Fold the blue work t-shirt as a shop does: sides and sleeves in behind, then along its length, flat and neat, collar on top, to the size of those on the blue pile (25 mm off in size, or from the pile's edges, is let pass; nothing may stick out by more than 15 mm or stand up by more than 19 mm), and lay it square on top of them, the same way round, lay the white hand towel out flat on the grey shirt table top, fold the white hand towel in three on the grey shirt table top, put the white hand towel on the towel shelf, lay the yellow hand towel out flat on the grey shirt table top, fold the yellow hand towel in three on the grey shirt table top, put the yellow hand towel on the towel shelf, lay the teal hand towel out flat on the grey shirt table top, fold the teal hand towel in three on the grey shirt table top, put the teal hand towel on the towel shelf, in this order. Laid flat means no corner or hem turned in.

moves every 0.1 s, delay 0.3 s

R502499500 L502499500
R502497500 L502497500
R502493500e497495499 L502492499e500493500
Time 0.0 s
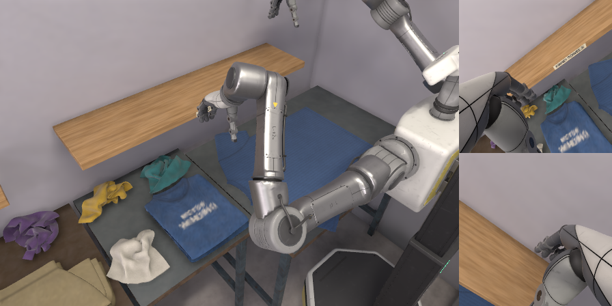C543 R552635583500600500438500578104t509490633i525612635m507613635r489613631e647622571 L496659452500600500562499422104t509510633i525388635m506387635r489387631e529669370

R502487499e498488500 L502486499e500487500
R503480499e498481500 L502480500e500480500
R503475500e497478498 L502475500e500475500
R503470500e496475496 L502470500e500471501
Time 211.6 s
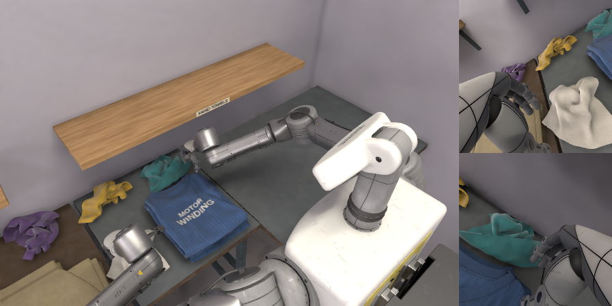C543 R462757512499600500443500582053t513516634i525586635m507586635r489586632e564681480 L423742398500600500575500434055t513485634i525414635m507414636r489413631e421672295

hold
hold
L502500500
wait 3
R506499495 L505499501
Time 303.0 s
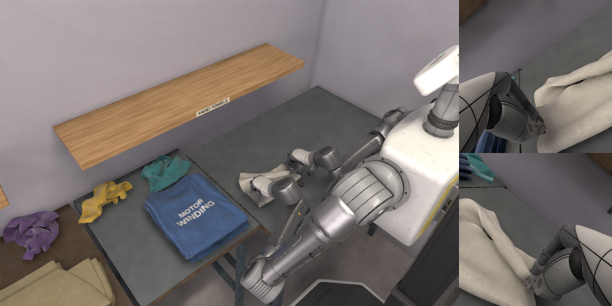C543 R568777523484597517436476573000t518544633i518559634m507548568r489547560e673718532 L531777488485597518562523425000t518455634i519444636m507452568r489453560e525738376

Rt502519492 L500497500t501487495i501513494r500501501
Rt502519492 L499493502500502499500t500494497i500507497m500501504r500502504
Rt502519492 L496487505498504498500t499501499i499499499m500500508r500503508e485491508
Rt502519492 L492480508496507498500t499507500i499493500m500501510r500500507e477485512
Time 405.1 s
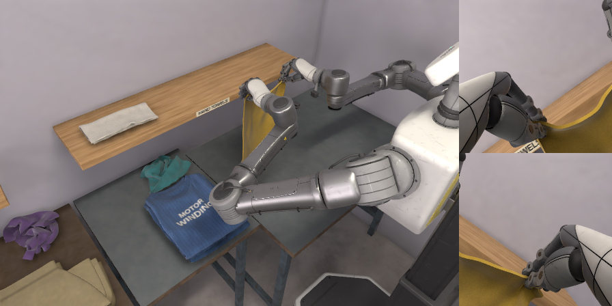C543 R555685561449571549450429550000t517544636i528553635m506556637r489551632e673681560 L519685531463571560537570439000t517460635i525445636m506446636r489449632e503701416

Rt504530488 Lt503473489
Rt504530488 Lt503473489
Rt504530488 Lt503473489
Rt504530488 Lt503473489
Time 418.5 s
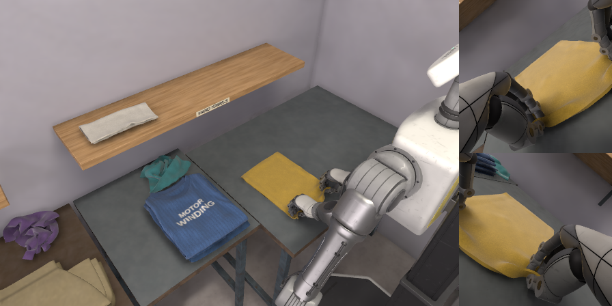C543 R603783500481597518432474568001t518547631i525564635m506564634r489560632e704730522 L570783471486597521555525421000t518453631i525436635m507438634r489439631e548740363

R498487503t500512495 L498487503t500488495m500504499r500501500
R499491502t500512495 L499491502t500488495i498512496
R500496500t500512495 Lt500488495m500505498
Rt500512495 Lt500488495
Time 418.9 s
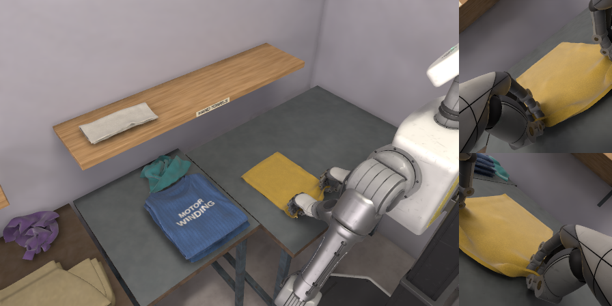C543 R602780501481597518432474568001t518546631i525563635m506564635r489560632e703730523 L570780471486597521556525421000t518452631i525436635m506438634r489440631e547740364

Rt500512495 Lt501487495i498513496r500501500
Rt500512495 Lt501487494
Rt500512495 Lt501487494m500505498
Rt500512495 L500499500t501486494r500501500
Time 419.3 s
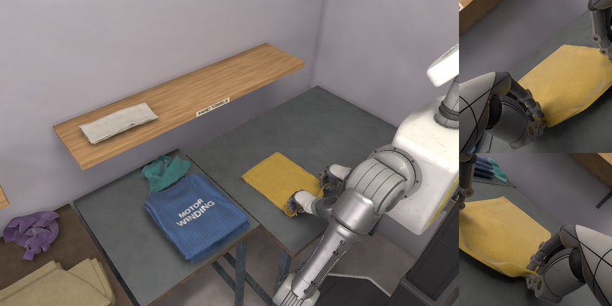C543 R602779501481597518432474568001t518546631i525563635m506564635r489560632e703729523 L570779472486597521555525421000t518453632i525437635m506439634r489442631e547740364

Rt500512495 Lt501486494
Rt500512495 Lt501486494m500505498
Rt500512495 Lt501485494
Rt500512495 Lt501485494
Rt500512495 Lt501485494i498513495
Rt500512495 Lt501485494
Rt500512495 Lt501485494
Rt500512495 Lt501485494m500506498r500501500
Rt500512495 Lt501485494
Rt500512495 Lt501485494i498514495
Rt500512495 Lt501485494
Rt500512495 Lt501485493
Rt500512495 Lt501484493
Rt500512495 Lt501484493
Rt500512495 Lt501484493
Rt500512495 Lt501484493
Rt500512495 Lt501484493
Rt500512495 Lt501484493
Rt500512495 Lt501484493
Rt500512495 Lt501484493
Rt500512495 Lt501484493
R500499500t500512495 Lt501484493
R499497501499500499500t500512495 L499497500499500500500t501484493
R499495502498500498500t500512495 L498495502498500499500t501484493
R498493502498500498500t500512495 L497492504498500498500t501484493
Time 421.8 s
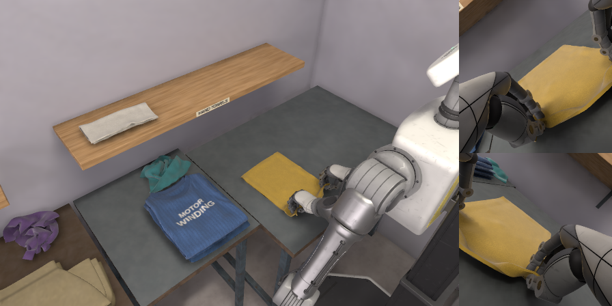C543 R602779501481597518432474568001t518546631i525563635m506564635r489560632e703729523 L569779472486597521555525421000t518453632i524437636m506439635r489444631e547740365

R496491503498500497500t500512495i498489496 L497491505497500498500t501484493
R494489504497500497500t500512495 L495489506496500498500t501484493
R494488506497500496500t500513495 L493488507496500497500t501484493
R493489507496500496500t500513495e489493513 L493487508496500496500t501484493
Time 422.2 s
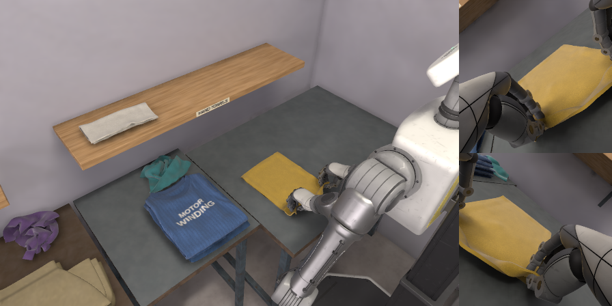C543 R601776502484598515431478569001t518546631i525563635m506564635r489560632e702729524 L568776473488598518556521420000t518453632i524437636m506439635r489444631e546741367

R491489509496500496500t500513495 L493488509495500497500t501484493
R490489511496500496500t501513495i498488496m500494498r500499500 L492489510495500497500t501484493m500506497e489499520
R489489513496500495500t501513495 L491491511495500496500t501484493
R488491514495500495500t501513495 L489492512495500496500t501484493
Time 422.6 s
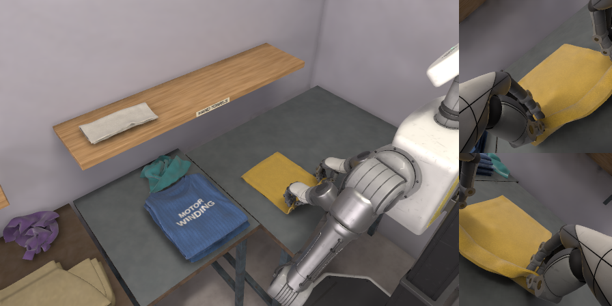C543 R598772505489599509430486570001t518546631i525563635m506564635r489560632e697726529 L565772477492599511557514419000t518453632i524437636m506439635r489444631e543741373

R487493515495500495500t501514494m500494497 L488494514494500496500t501484493
R487496516495500495500t501514494i499488495r500499500e485488515 L487497515494500496500t501484493
R487499516496500495500t501514494e485488514 L487499515494500496500t501484493
R487502516496500495500t501514495i498488496 L487501515495500496500t501484493
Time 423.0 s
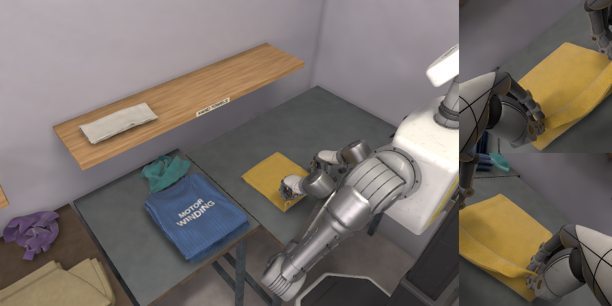C543 R593769511496600502429496571001t518546632i524563635m506563635r489559632e692723534 L561769482498600504557504418000t518453632i524437636m507440635r489444631e539740381

R488505515495500495500t501514494 L487504515495500496500t501484493
R488507514495500496500t501514494 L487506513495500497500t501484493
R489508513496500496500t501515494m500493498 L488508512495500497500t501484493
R490509511496500496500t501515494 L489510511495500496500t501484493
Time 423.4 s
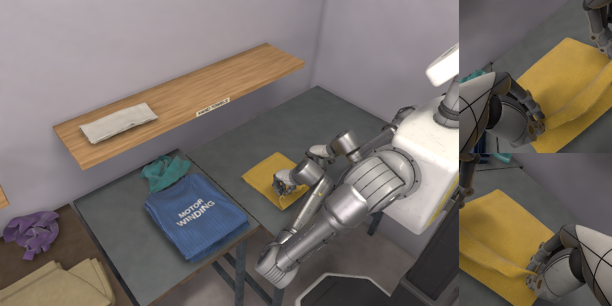C543 R588770517504600495430506571001t518546632i525563635m506563635r489558632e686719539 L556770488504600495557494418000t518453632i524437636m507440635r489444631e536738389

R490510510496500496500t501515493i498487495 L490511510495500496500t501484493e493495514
R492511508496500496500t501516493r500499500 L492510509496500497500t501484493r500501500e493495513
R493510507497500497500t501516493 L493509508496500498500t501484493
R495509505497500497500t501516493 L495509506496500497500t501484493
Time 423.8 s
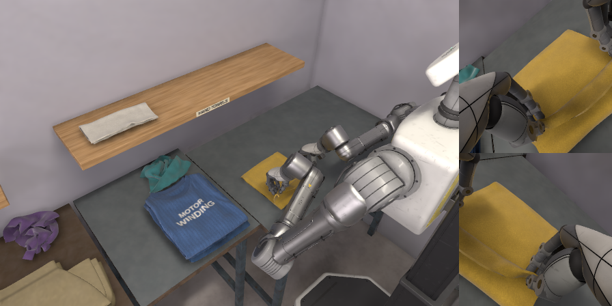C543 R584775522510599489430515570001t518546632i524562635m507562635r489558632e681717540 L552775492510599487556484419000t518453632i524437636m507440635r489444631e533737395

R496509504497500497500t501516493 L496509505497500497500t501484493i499514495
R497508503498500498500t501516493e492497502 L497507503498500498500t501484493
R497506502499500498500t501516493 L497506502498500499500t501484493
R498503501499500499500t501516493 L499503501t501484493
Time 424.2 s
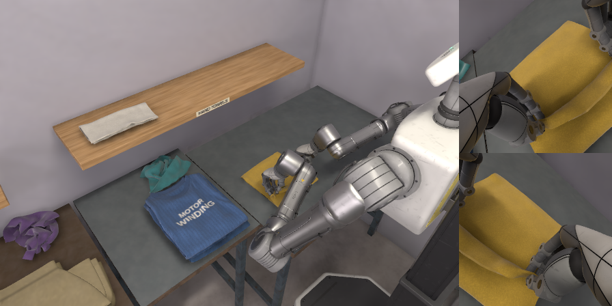C543 R582779525515598484431522569000t518545632i524562635m507562635r489557632e678717541 L549779495514597482555477420000t518453632i525437636m507440635r489445631e532736399

Rt501516493 Lt501484493
R501499500t501516493 Lt501484493
Rt501516493 Lt501484493
Rt501516493 Lt501484493
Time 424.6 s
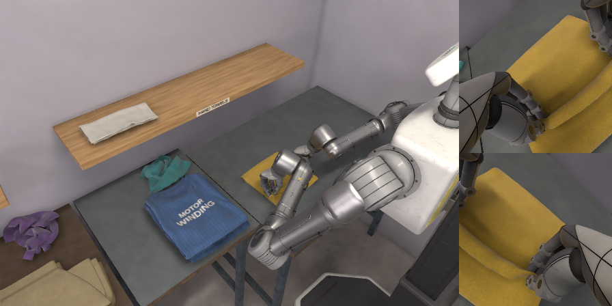C543 R581781525517597482431525568000t518545632i524562635m507562635r489557632e676716542 L548780496515597480555475420000t518453632i526438636m507440635r489445631e532735400

Rt501516493 Lt501484493
R500498500t501516493 L500498500t501484493
R498494501t501516493 L499495502t501484493
R497493502t501516493 L498494503t501484493
R496497504t501516493 L496497505t501484493
R497501504t501516493 L496501504t501484493
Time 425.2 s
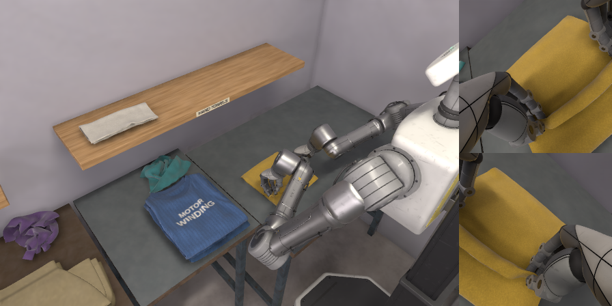C543 R581780526517597482431524568000t518545632i524562635m507562635r489557632e676716542 L548780496515597480555475420000t518453632i526438636m507440635r489445631e532735400

R497503503t501516493 L497504503t501484493
R498502501502500501500t501514494i499488496r500501500 L499504501502500501500t501486494i497512495r500499500
R499500500504500504500t500506498i500494498m500497498r500503500 L499502500504500503500t500495498i498507497m500502499r500496500
R500499500505500506500t499494502i500501500m500502500r500508500 L499500500506500504500t499506501i499500499m500498500r500492500
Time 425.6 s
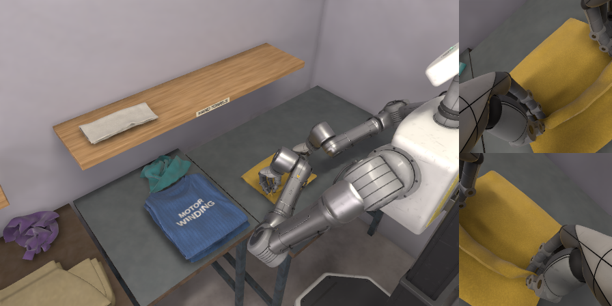C543 R579780527517597482431524568000t518545632i524562635m507562635r489557632e675715542 L547780498515597480555475420000t518453632i526438636m507440635r489445631e531735402

R500499501505500506500t498490502i500505500m500505500r500509500 L500499501507500505500t498512502i500496500m500494501r500491500
R500499501506500506500t498490502i500503500m500503500r500505500 L500499501507500505500t498510502i500498500m500496500r500495500
R500499500506500506500t498491501i500506500m500505500r500505500 L500499501507500505500t498510501i500495500m500494500r500494500
R500499499506500506500t500497500i500502500m500502500r500502500 L500499501507500505500t499503500i500498500m500498500r500497500
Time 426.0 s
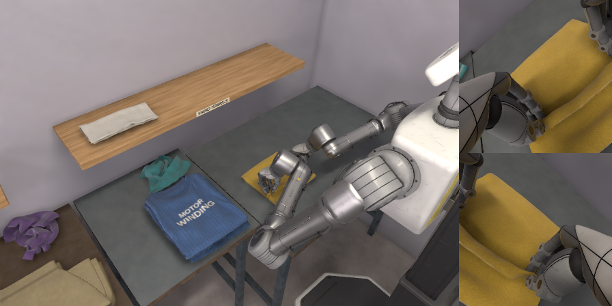C543 R578780528511599487430517570005t517542633i525563635m507563635r489563632e677717541 L546781499511598486556482419002t518456633i525438635m507438635r489439631e532736399

R499498500506500506500t499496500i500504500m500504500r500505500 L500499500507499505500t499504500i500495500m500495500r500495500
R499497500506500506500t500499500i500501500m500502500r500502500 L500498499507499505500t500501500i500498500m500498500r500498500
R500498500505500506500t499496500i500505500m500505500r500505500 L500498500507500505500t499505500i500495500m500495500r500495500
R500498500505500506500t500498500i500502500m500502500r500502500e505503497 L500497500507500505500t500502500i500498500m500498500r500498500
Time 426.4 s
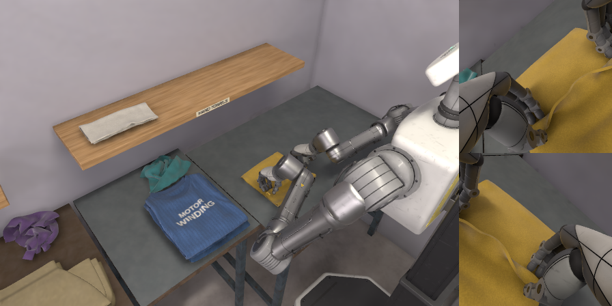C543 R578780529503600496429505570019t516533634i525568635m507568635r489568632e680720538 L546780500504600495557494418018t516467634i525433635m507432635r489432631e534737396

R500498501506500506500t499495500i500505500m500505500r500505500 L500498500506500504500t499505500i500495500m500495500r500495500
R499498502505500505500t499493500i500507500m500506500r500507500 L499498501505500503500t499507500i500493500m500493500r500493500
R497499504i500506500 L498499504e497498501
R495499506 L496499505501500501500
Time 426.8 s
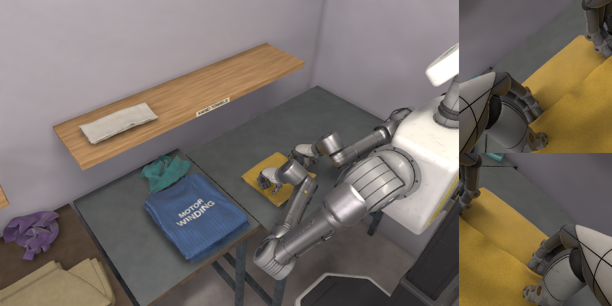C543 R577779530495600503429494570027t515529634i525572635m507572635r489573632e683721537 L545779501497600505558506418026t515470634i525428635m507428635r489428631e536738392

R495499507 L495499506
R495499506 L495499506
R495499505 L496498506
R495499505 L496498506
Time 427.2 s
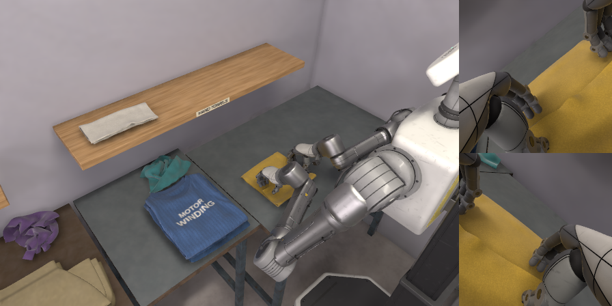C543 R575779532492599507430490570039t514523634i525579635m507578635r489580632e682721537 L544779503494600508557510419039t514477634i525422635m507421635r489421631e535738393

R495499506 L496499507
R495499506 L495499507
R495499505 L495499507
R495499505 L495499506
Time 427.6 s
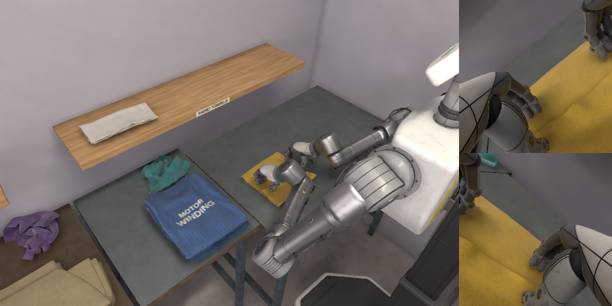C543 R573779535492599506430490570040t514523634i525579635m507578635r489580632e681721537 L542779506494600508557510419040t514477634i525422635m507421635r489421631e534737396

R496498506 L495500506
R496498507e495495505 L495499505
R496499507 L495499505
R496499507 L494498506
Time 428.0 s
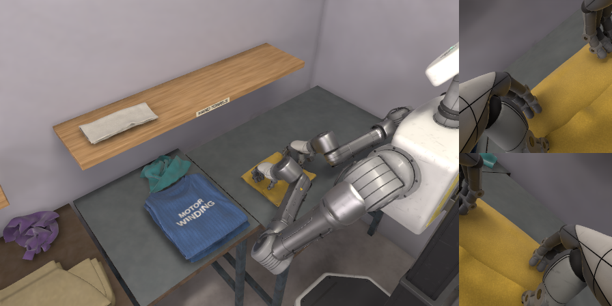C543 R571779537492599507430490570040t514523634i525579635m507578635r489580632e679720538 L539779509494600508557510419040t514477634i525422635m507421635r489421631e534737398

R496498506 L494498507
R496497505 L495497506
R496495504499500499500 L497495505499500499500
R494491506497500497500 L496492506497500498500e491492512
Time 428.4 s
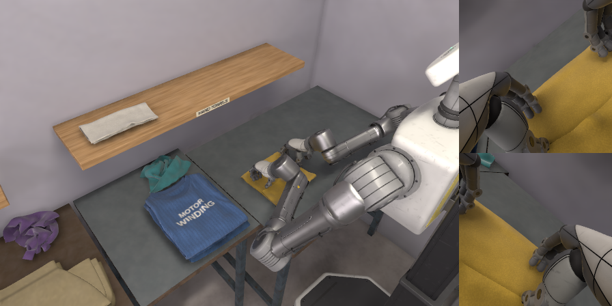C543 R569779540492599507430490570040t514523634i525579635m507578635r489580632e677719539 L537779512494600508557510419040t514477634i525422635m507421635r489421631e533736400

R492488509496500496500 L492489508496500497500
R490488512496500496500i500501500m500501500 L489489510495500497500i500499500r500499500
R489491513497500497500 L489491512496500497500
R491493510499500498500 L492494510
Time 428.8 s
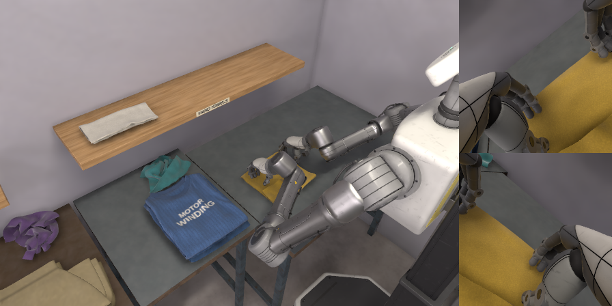C543 R567776543494600504429493570040t514523634i525579635m507578635r489580632e674716542 L535777514496600506557507418040t514477634i525422635m507421635r489421631e530733405

L497497504
R500498500
R501499499500500500500 L501498499
hold
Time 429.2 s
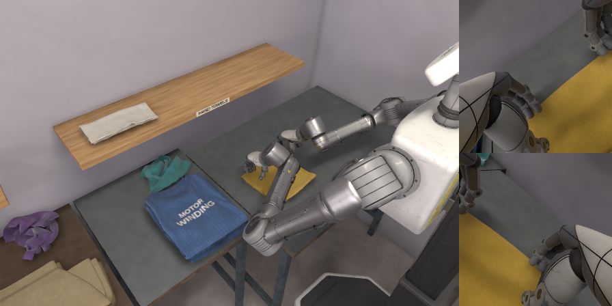C543 R563773548498600500429499571041t514523634i525580635m507579635r489580632e670712544 L531775519500600501557501418040t514477634i525421635m507421635r489420631e528731409

hold
R497502501 L498501501499500500500
R495504503499500499500 L495503503499500499500
R492507506498501498500 L492506505498500498500
